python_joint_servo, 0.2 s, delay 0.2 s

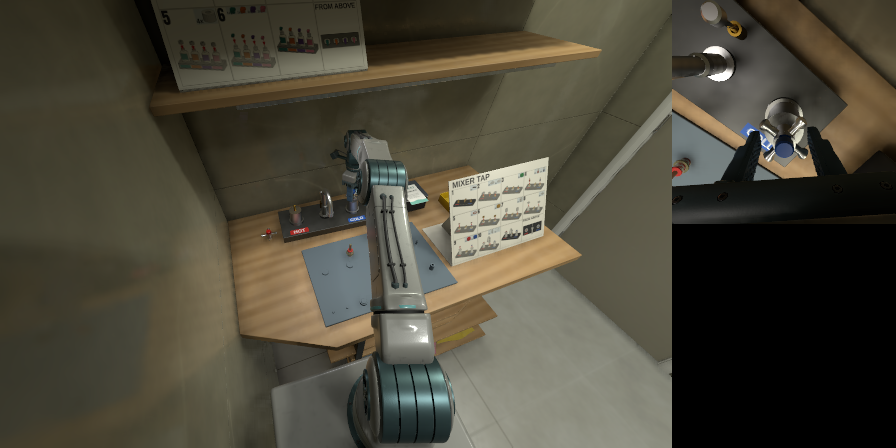R joints 16 67 7 44 -7 69 -56, 745 -168 115, 0 0 -100, 71 -71 0, 50. Torso joints 610. Base. Head -17 46. Camera 1 127 772, 67 -20 -72, -29 -96 0
arm.servo_j([0.284, 1.165, 0.120, 0.765, -0.114, 1.212, -0.984])
arm.gripper.move(0.050)
torso.move(0.610)
base.move(0.000, 0.000, 0.000)
head.move(-0.293, 0.802)

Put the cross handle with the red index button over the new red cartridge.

arm.servo_j([0.284, 1.135, 0.121, 0.759, -0.111, 1.248, -0.980])
